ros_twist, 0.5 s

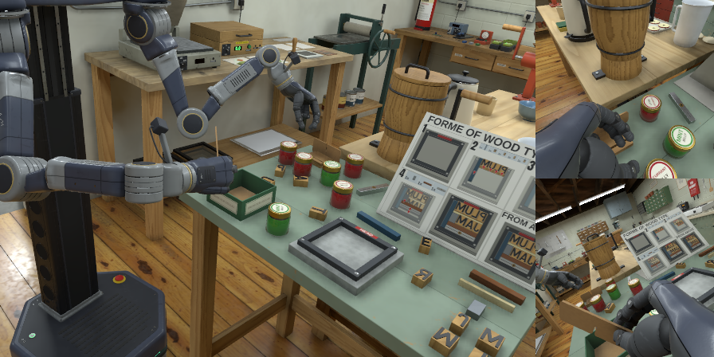R 520 -7 169, -46 78 -42, 81 56 17, 0, tips 15 39 124, 24 53 125, 6 52 125, -10 42 56, -22 41 51. L 505 453 143, 43 -35 -83, -47 -87 13, 24, tips 15 -27 125, 24 -66 126, 7 -67 126, -10 -40 66, -22 -39 59. Base. Camera 1062 -735 615, -44 77 -46, 84 53 10

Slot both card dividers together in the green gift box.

right_twist: {linear: {x: 0.014, y: 0.019, z: -0.017}, angular: {x: -0.35, y: -0.46, z: 0.43}}
right_gripper: {position: 0.000}
right_thumb: {thumb_x: 0.000, thumb_y: 0.000, thumb_z: 0.000}
right_index: {index_x: 0.000, index_y: 0.000, index_z: 0.000}
right_middle: {middle_x: 0.000, middle_y: 0.000, middle_z: 0.000}
right_ring: {ring_x: 0.000, ring_y: 0.000, ring_z: 0.000}
right_little: {little_x: 0.000, little_y: 0.000, little_z: 0.000}
left_twist: {linear: {x: 0.004, y: 0.188, z: -0.084}, angular: {x: 0.47, y: 0.20, z: 0.35}}
left_gripper: {position: 0.024}
left_thumb: {thumb_x: 0.000, thumb_y: 0.000, thumb_z: 0.000}
left_index: {index_x: 0.000, index_y: 0.000, index_z: 0.000}
left_middle: {middle_x: 0.000, middle_y: 0.000, middle_z: 0.000}
left_ring: {ring_x: 0.000, ring_y: 0.000, ring_z: 0.000}
left_little: {little_x: 0.000, little_y: 0.000, little_z: 0.000}
cmd_vel: {linear: {x: 0.000, y: 0.000}, angular: {z: 0.000}}
